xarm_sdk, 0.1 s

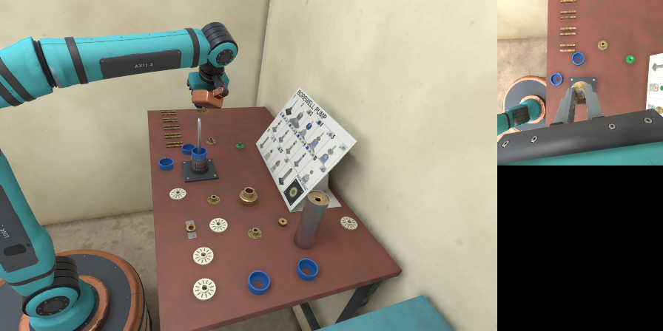R 481 349 259, -20 38 -90, 88 48 0, 18. Camera 559 -475 624, 9 81 -58, 99 -4 11
arm.set_servo_cartesian([480.6, 348.7, 258.6, 179.8, -25.2, 118.6])
arm.set_gripper_position(138)

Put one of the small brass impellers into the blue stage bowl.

arm.set_servo_cartesian([472.4, 331.8, 256.1, 180.3, -25.0, 118.2])
arm.set_gripper_position(102)
